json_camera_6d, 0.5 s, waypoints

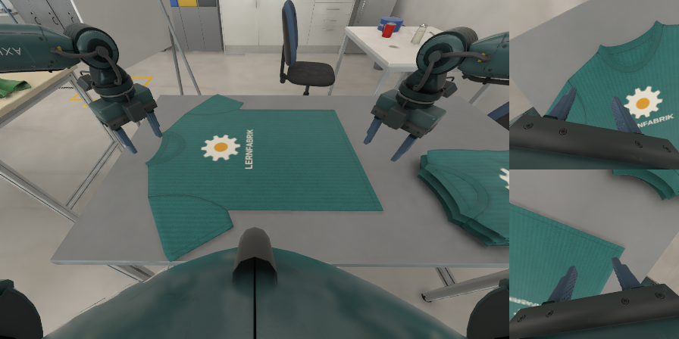R 313 -55 472, -1 67 74, 56 62 -55, 64. L -278 -75 489, 1 65 76, 57 -62 53, 64. Base. Head 0 49. Camera 1261, 0 -66 -75
{"right": {"position": [0.313, -0.055, 0.472], "rotation": [0.829, -0.411, 0.380, 0.560, 0.618, -0.552], "gripper": 0.064}, "left": {"position": [-0.278, -0.075, 0.489], "rotation": [-0.820, -0.429, 0.379, 0.573, -0.622, 0.534], "gripper": 0.064}, "base": [0.000, 0.000, 0.000], "head": [0.001, 0.849]}

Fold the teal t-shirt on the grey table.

{"right": {"position": [0.325, -0.045, 0.505], "rotation": [0.999, -0.036, 0.040, 0.053, 0.744, -0.666], "gripper": 0.063}, "left": {"position": [-0.297, -0.059, 0.508], "rotation": [-0.997, -0.052, 0.050, 0.072, -0.753, 0.654], "gripper": 0.063}, "base": [0.000, 0.000, 0.000], "head": [0.000, 0.849]}
